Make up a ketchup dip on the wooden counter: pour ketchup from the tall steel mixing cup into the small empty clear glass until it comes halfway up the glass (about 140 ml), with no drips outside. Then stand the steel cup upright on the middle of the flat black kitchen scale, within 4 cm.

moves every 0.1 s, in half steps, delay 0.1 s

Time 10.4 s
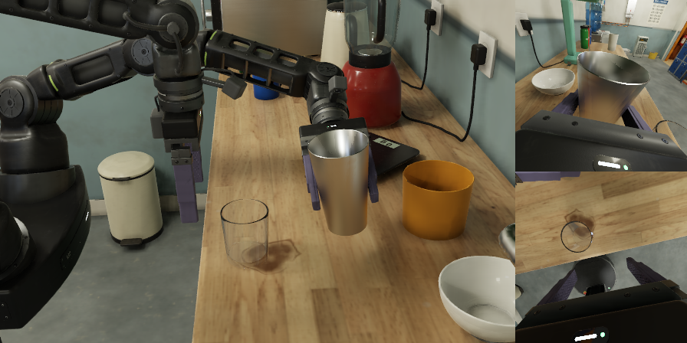C527 R470609445500600500502500400110e387524435 L527613448502539408402517506078e446571533

L485500544511510465500
R496498502 L488504541509508466500
L490502532508506468500e481464515
L493502526507504471500
L494500519506502477500
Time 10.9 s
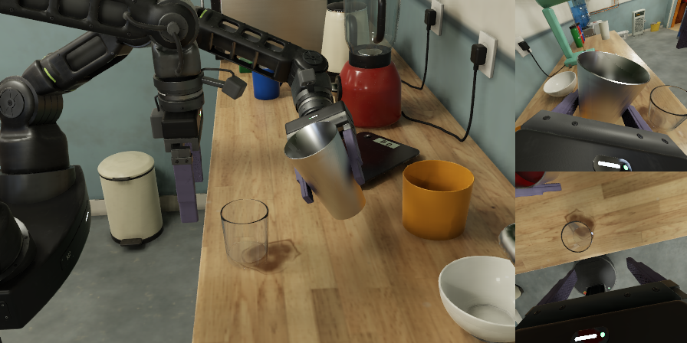C527 R470609446500600500502500400110e387524435 L525614457508545411411544514078e441561539

L494500514505502484500
L497500511504500486500
hold
hold
hold
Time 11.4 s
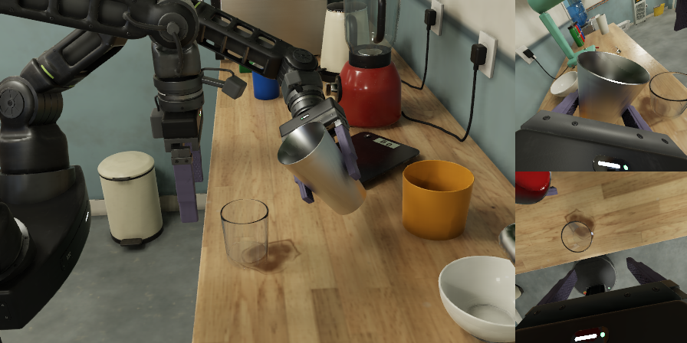C527 R470609445500600500502500400110e387524435 L525615459513547413417554516078e438556541

hold
hold
hold
hold
hold
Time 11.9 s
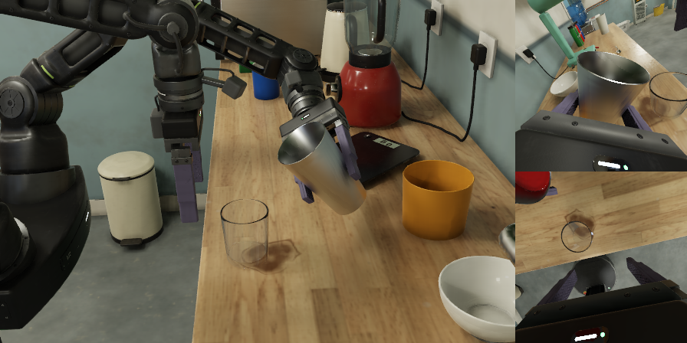C527 R470609445500600500502500400110e387524435 L525615459513547413417554516078e438556541

hold
hold
hold
hold
hold
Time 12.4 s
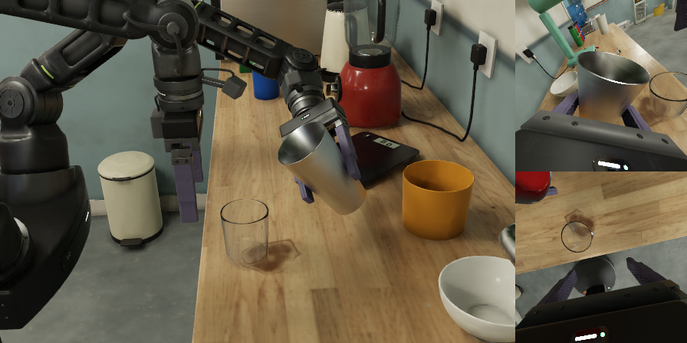C527 R470609445500600500502500400110e387524435 L525615459513547413417554516078e438556541

hold
hold
hold
L487492498502500492500
L475486495502500483500
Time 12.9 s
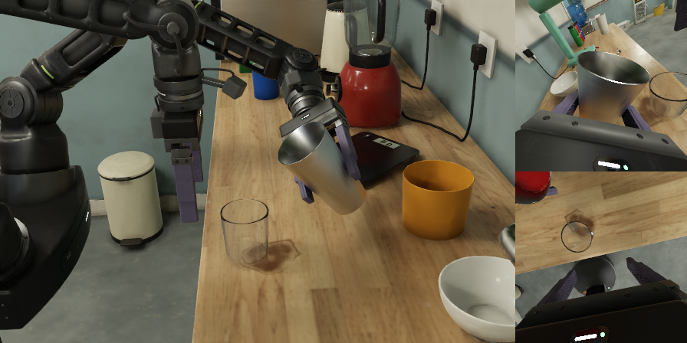C527 R470609445500600500502500400110e387524435 L524615459515547413418556516078e437555542

L465480494504500478500
L460480494507500471500
L460484494508502468500
L463486495507502467500
L470488495507500467500
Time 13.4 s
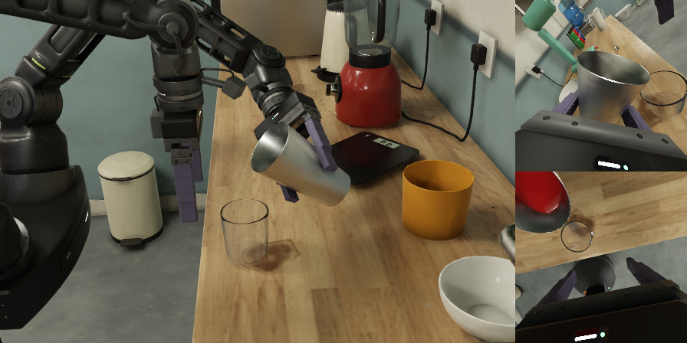C527 R470609445500600500502500400110e387524435 L515611457527546416437575520078e427543547

L475490495507500467500
L483492498508502468500
L489494501507502471500
L495494503507500474500
L496496502505500479500
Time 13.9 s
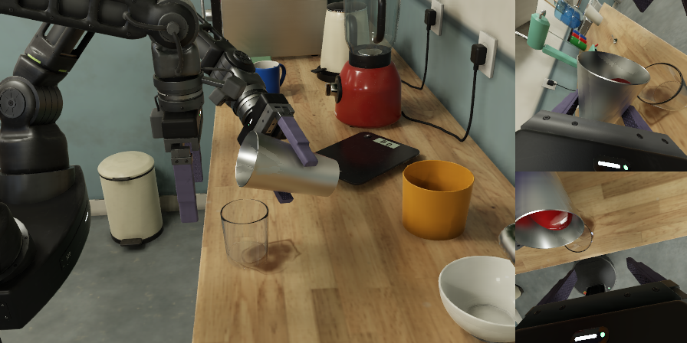C527 R470609445500600500502500400110e387524435 L511610456539543418458587526078e423540552

L498494501503500485500
L498494501502500487500
L498494501502500490500
hold
L497496499501502497500
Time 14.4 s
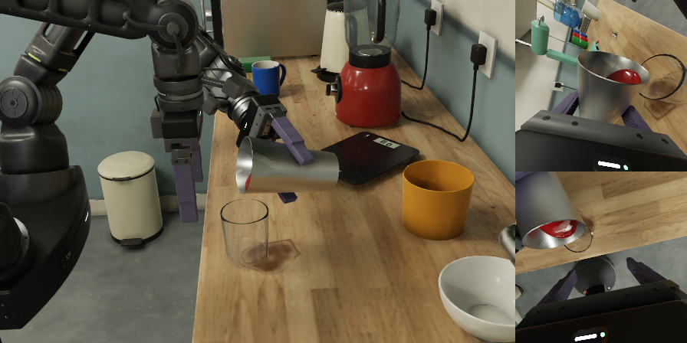C527 R470609446500600500502500400110e387524435 L512610456544540420469591528078e422540555

L497496499500500496500
L496496500500500496500e498498496
L496496502
hold
L499496503501500497500
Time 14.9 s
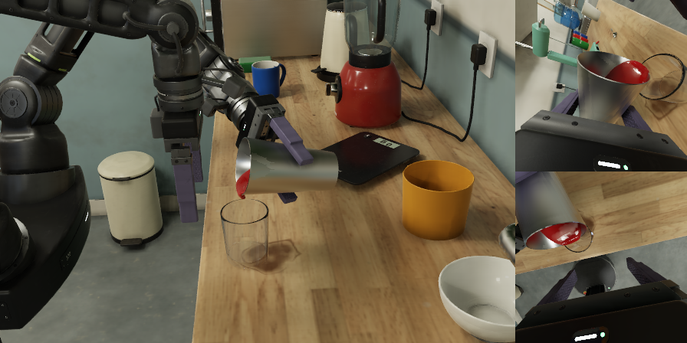C527 R470609445500600500502500400110e387524435 L511609456545539420471591529078e422540554

hold
hold
hold
hold
L497496499501500497500
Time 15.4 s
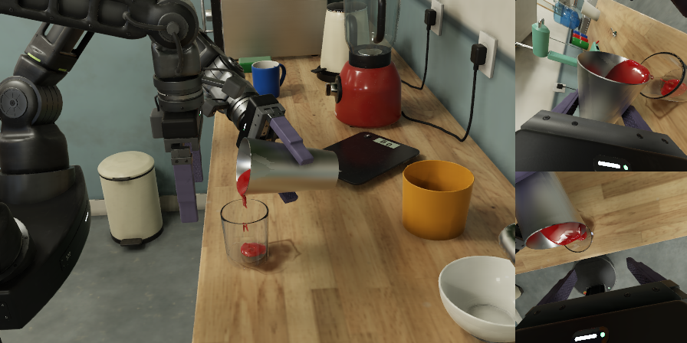C527 R470609445500600500502500400110e387524435 L512609456545539420472592529078e422540555

hold
hold
L496496502
hold
L496496502501500497500
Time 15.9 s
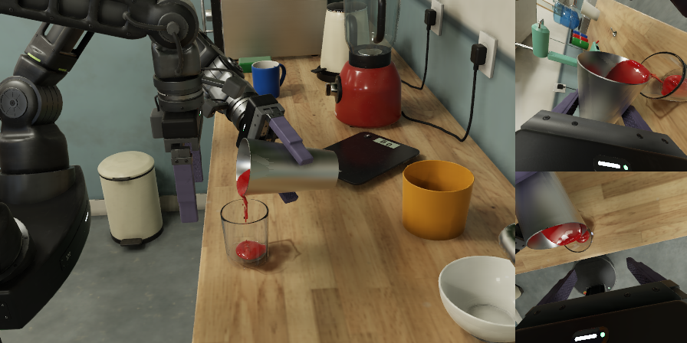C527 R470609445500600500502500400110e387524435 L512609456546539420473592529078e422540555

hold
L498496501501500497500
hold
L498496501499500498500
L496496502501500497500
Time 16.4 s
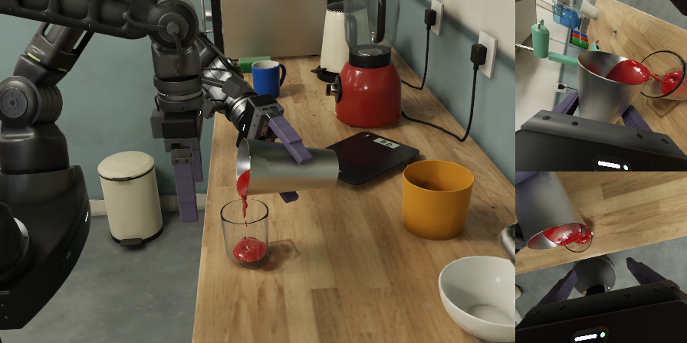C527 R470609445500600500502500400110e387524435 L512609456546538420475592530078e422540555

L496496500501500497500
hold
L498498501501500497500
hold
L496496502499500498500
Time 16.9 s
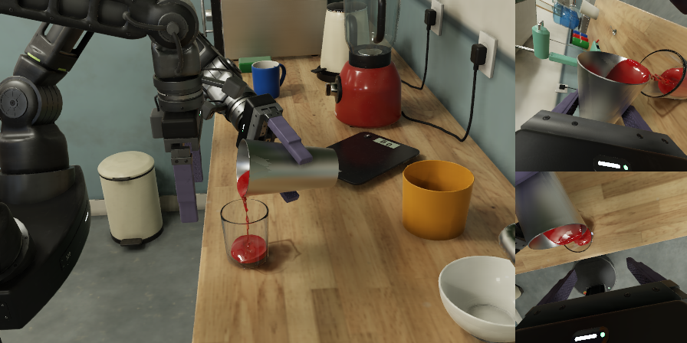C527 R470609445500600500502500400110e387524435 L512609456547538420477592530078e422540555

L496494500499500498500
L496496500501500497500
L497496499501500497500
L498496501501500497500
L498496501501500497500
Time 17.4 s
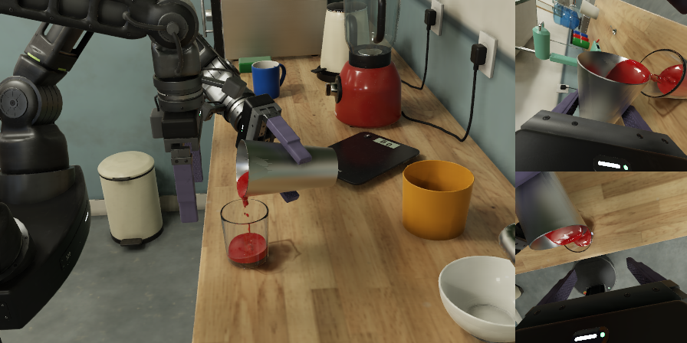C527 R470609445500600500502500400110e387524435 L512609456548537420479593530078e421540555

hold
L496496502501500497500
hold
L498496501499500498500
L498496501
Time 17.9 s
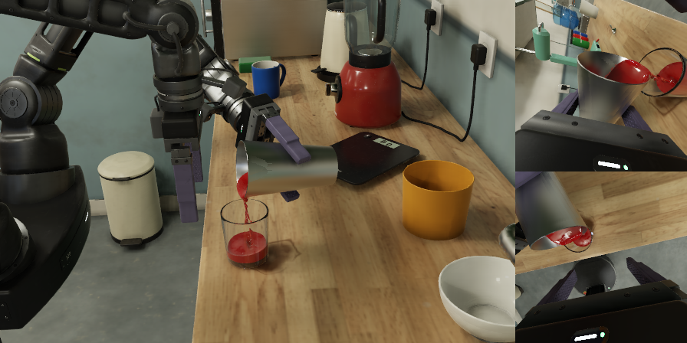C527 R470609445500600500502500400110e387524435 L511608456549537421480593531078e421540555

hold
hold
hold
hold
L498496501501500497500
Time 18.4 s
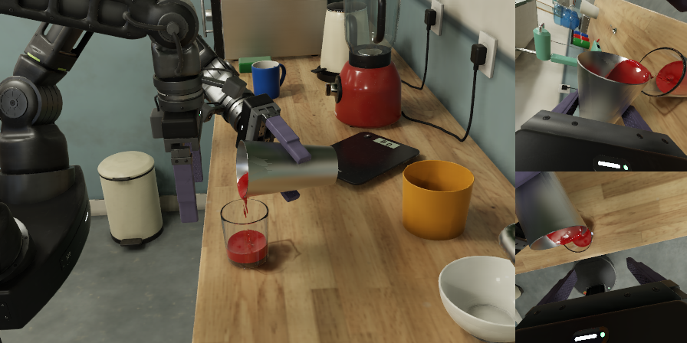C527 R470609445500600500502500400110e387524435 L512608456549536420481593531078e421540555

hold
L496496500501500497500
L496496500500500496500
L496494502500500496500
L496496502501500497500
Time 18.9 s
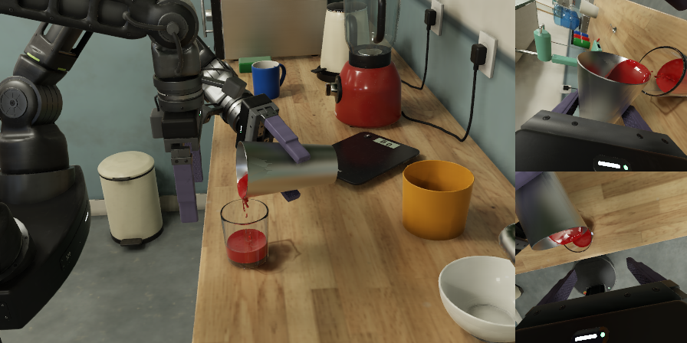C527 R470609445500600500502500400110e387524435 L511608456550535421484594531078e421539555

L497496499501500497500
L497496499500500496500
L496496502500500496500
L496496502501500497500
hold
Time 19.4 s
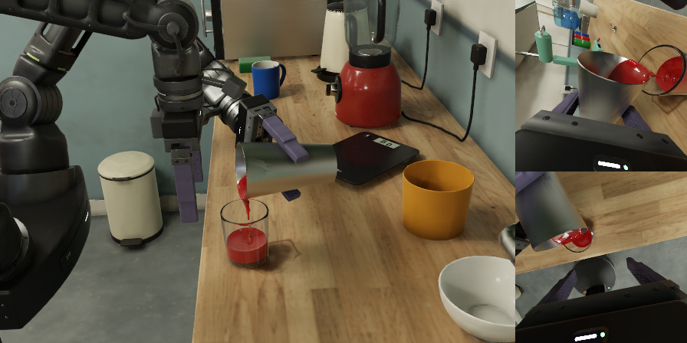C527 R470609445500600500502500400110e387524435 L511608456551534421486594532078e421539555

hold
L498496501
hold
hold
hold
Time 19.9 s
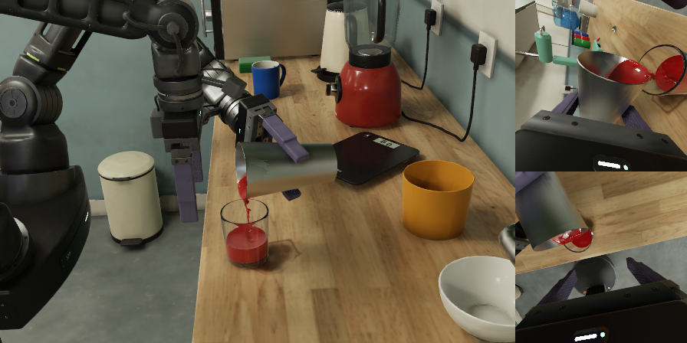C527 R470609445500600500502500400110e387524435 L511608456551534421486594532078e421539555

hold
hold
hold
hold
hold
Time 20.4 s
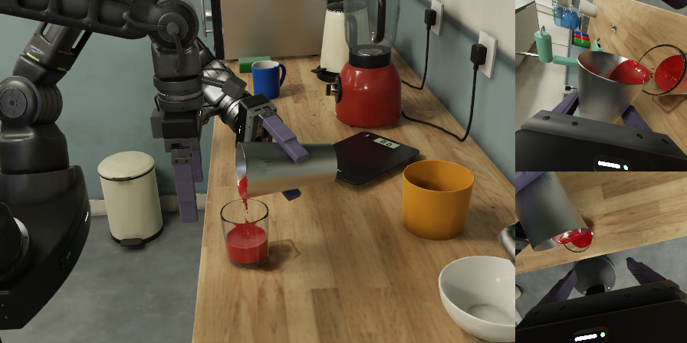C527 R470609445500600500502500400110e387524435 L511608456551534421486594532078e421539555

hold
hold
hold
hold
hold
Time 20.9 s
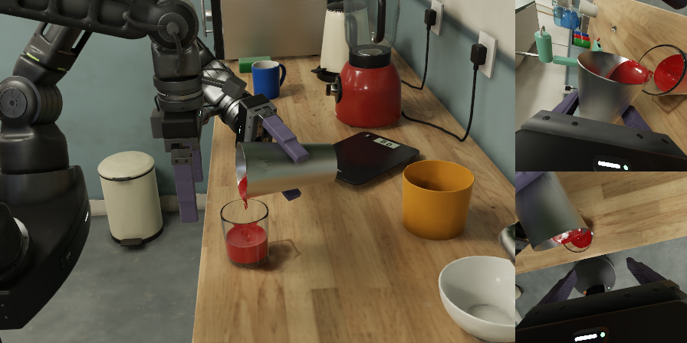C527 R470609445500600500502500400110e387524435 L511608456551534421486594532078e421539555

hold
hold
hold
hold
hold
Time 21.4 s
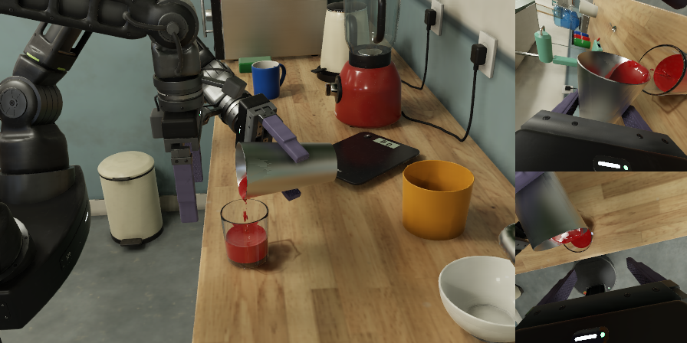C527 R470609445500600500502500400110e387524435 L511608456551534421486594532078e421539555

hold
hold
hold
hold
hold
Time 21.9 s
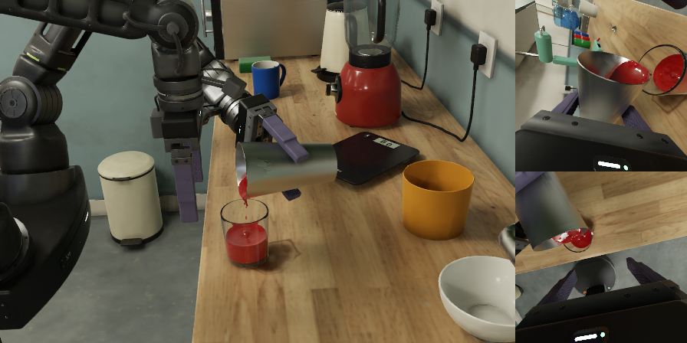C527 R470609445500600500502500400110e387524435 L511608456551534421486594532078e421539555

hold
hold
hold
hold
L498498501501500502500
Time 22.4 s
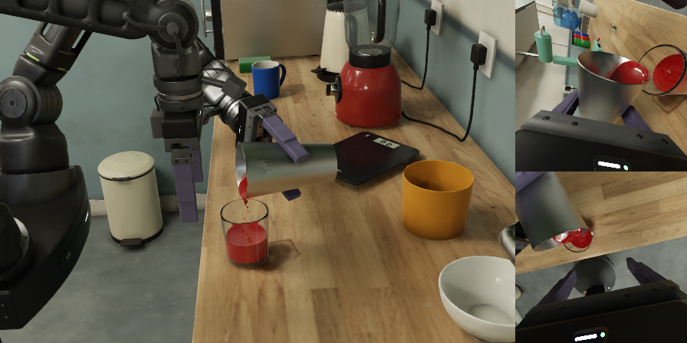C527 R470609445500600500502500400110e387524435 L511608456551534421486594532078e421539555

hold
hold
L496498502497500504500
L496502500496500514500
L498506501494500523500
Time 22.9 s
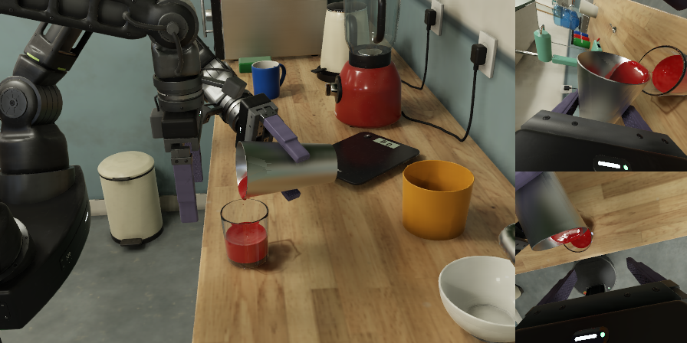C527 R470609445500600500502500400110e387524435 L511608456549536421481593531078e421540555

L498504501492500532500
L496504500492500536500
L493502499493500538500
L491498500493500538500
L488496499492498536500
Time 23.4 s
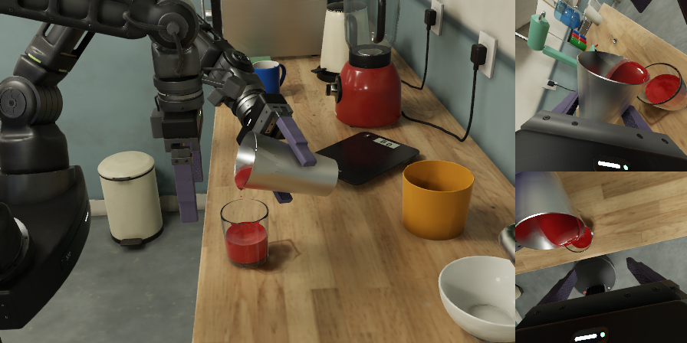C527 R470609445500600500502500400110e387524435 L511610456537544418454585525078e423540553

L487496498492498536500
L486494499493500533500
L487492500494500531500
L488490499494500523500
L493492499496500518500
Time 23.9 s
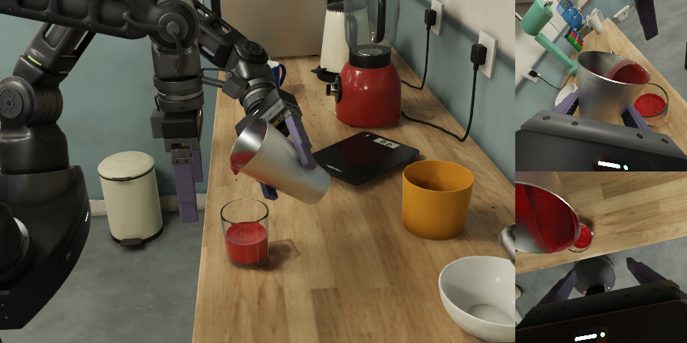C527 R470609445500600500502500400110e387524435 L508609455523547415429568519078e424541549

L495494498
hold
hold
hold
hold
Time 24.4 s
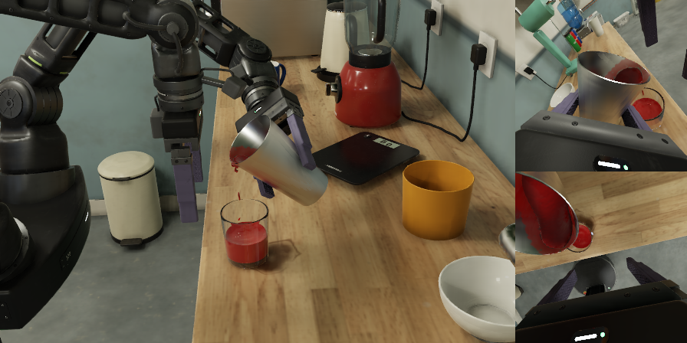C527 R470609445500600500502500400110e387524435 L507608455520547414426564518078e424541548

hold
hold
hold
hold
hold
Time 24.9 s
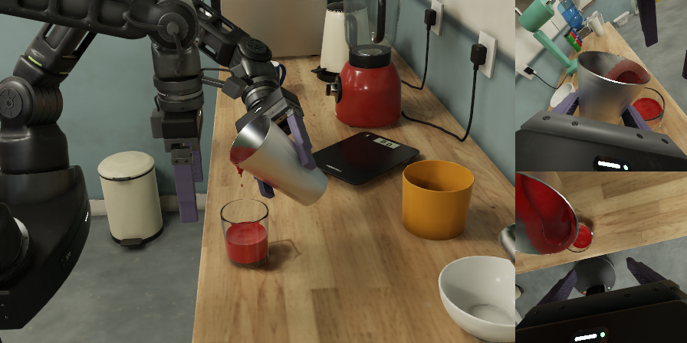C527 R470609445500600500502500400110e387524435 L507608455520547414426564518078e424541548

hold
hold
hold
hold
hold
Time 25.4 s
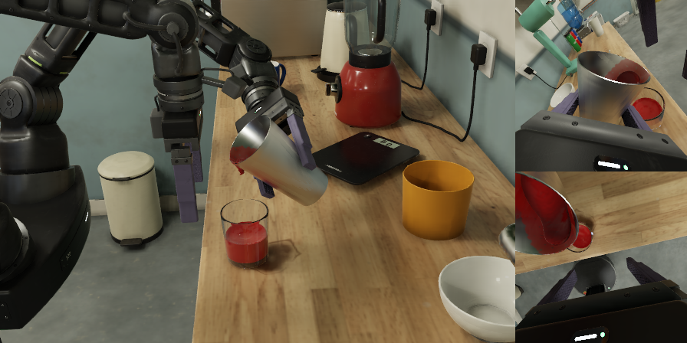C527 R470609445500600500502500400110e387524435 L507608455520547414426564518078e424541548

hold
hold
hold
hold
hold
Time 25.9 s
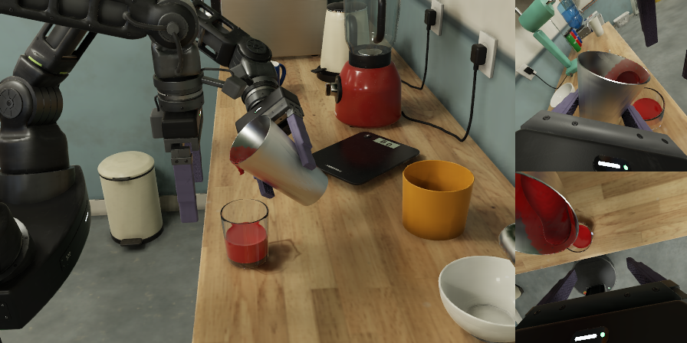C527 R470609445500600500502500400110e387524435 L507608455520547414426564518078e424541548

L496494502498500508500
L496490500495500516500
L496486500494500523500
L494482501494500531500
L493476499493500533500
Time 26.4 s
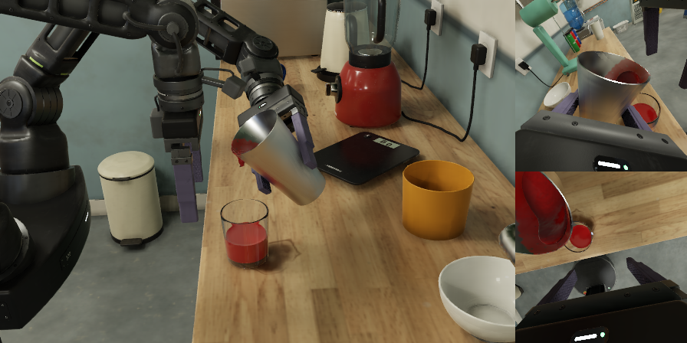C527 R470609445500600500502500400110e387524435 L506606455511547412415550516078e426543546

L496474500491498534500
L497476504491494534500
L500478509491490534500
L507478517490488532500
L515482528489484531500
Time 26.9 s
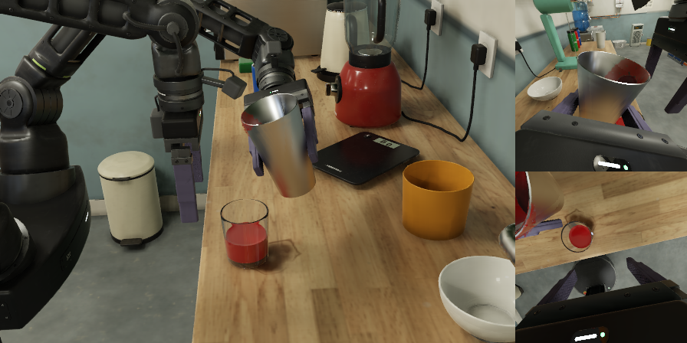C527 R470609445500600500502500400110e387524435 L507600457503541409402521507078e429546546

L525486543490478528500
L533488555490476523500
L543492572491472516500
L552496586494470510500
L556500593498470505500
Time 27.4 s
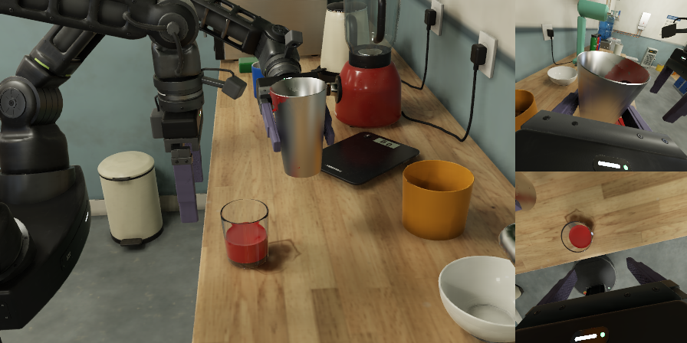C527 R470609446500600500502500400110e387524435 L518599474518534408402501481078e428545553

L559504593501472502500e495500521
L559506593500474500500e500504518
L556508593499474498500e503508519
L557510594500474500500e504510520
L557512594500476500500
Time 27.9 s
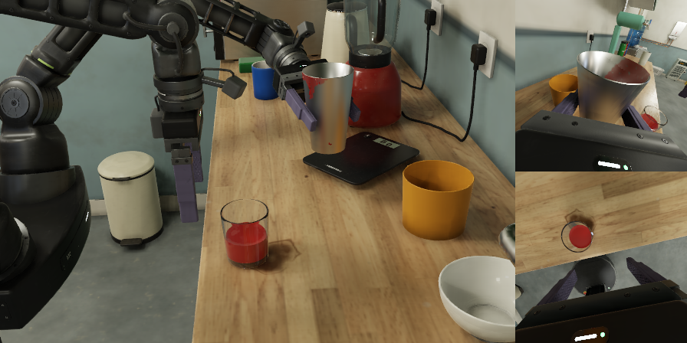C527 R470609446500600500502500400110e387525435 L534601500540534415410500457078e428547559

L555514591500476500500
L551518588500478500500
L547520584501480497500
L545522576501482497500
L540524567500486500500
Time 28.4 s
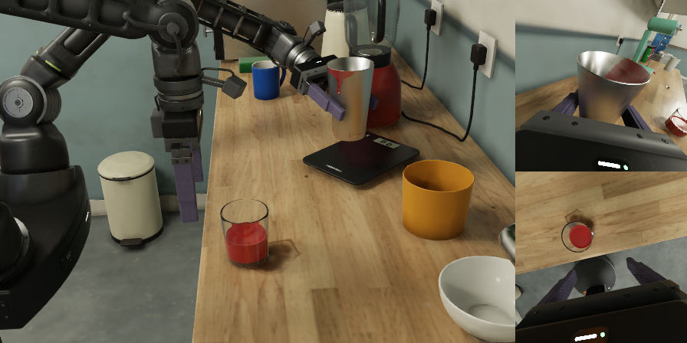C527 R470609446500600500502500400110e387524435 L549607524556534425420501441078e432553565

L534530559500488500500
L526534549
L520536537500496500500
L513538525
L506536515
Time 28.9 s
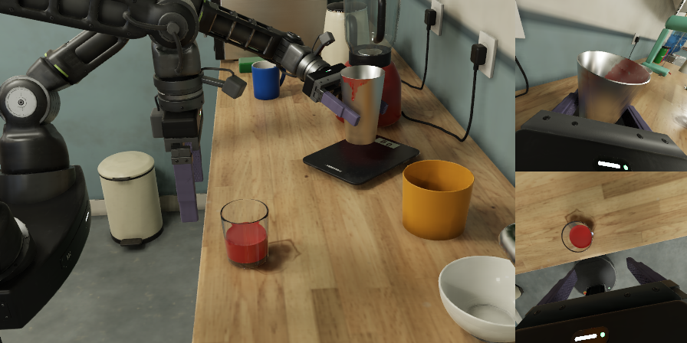C527 R470609446500600500502500400110e387524435 L556618536560534428423500436078e438563568

L501532506
L499528503
L498520501
L497514499
hold
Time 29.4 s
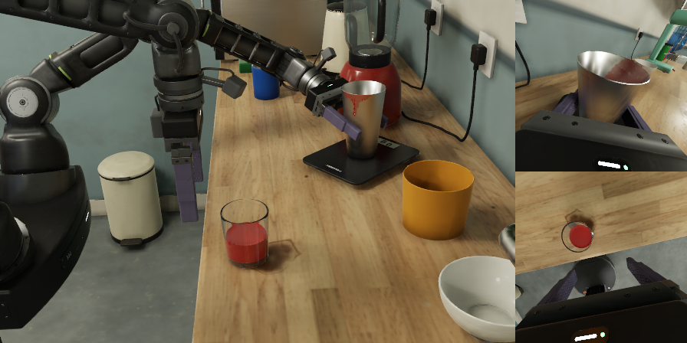C527 R470609446500600500502500400110e387524435 L556625537560534428423500436078e440567569

hold
hold
hold
hold
hold
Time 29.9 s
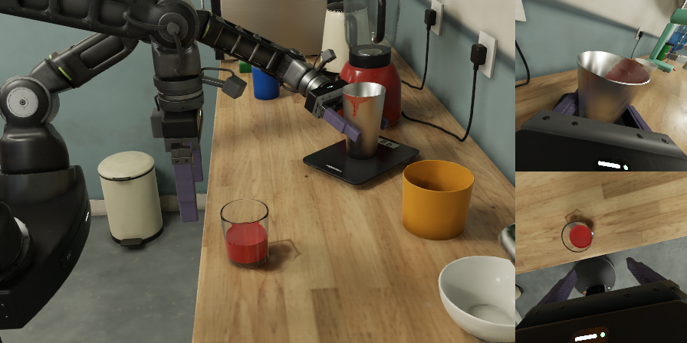C527 R470609446500600500502500400110e387524435 L556625537560534428423500436078e440567569

hold
hold
hold
hold
hold
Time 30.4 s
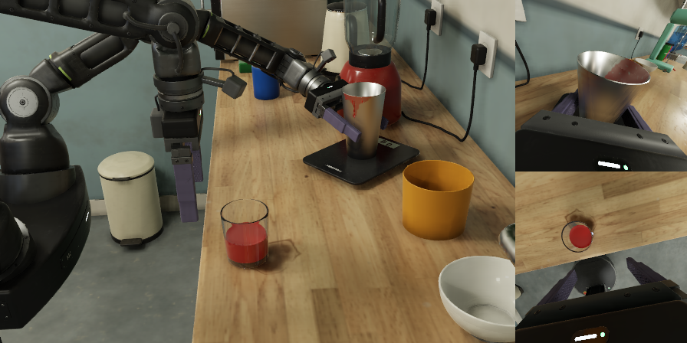C527 R470609446500600500502500400110e387524435 L556625537560534428423500436078e440567569

L497498499
L497502499500500500532
hold
hold
hold
